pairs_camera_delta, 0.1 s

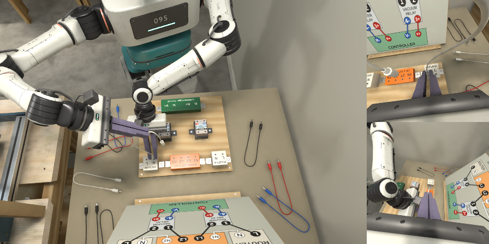R -115 31 676, 72 23 65, 8 91 -41, 2. L -114 123 866, 6 83 55, -100 7 -1, 10. Base. Camera 930, -2 -40 -91

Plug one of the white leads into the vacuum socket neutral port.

R: grip=-1 | L: position x=-1 y=+3 z=+5 rotation rx=+1.3 ry=-0.1 rz=+0.0 grip=-10 | base forward=+0 left=+0 turn_left=+0.0
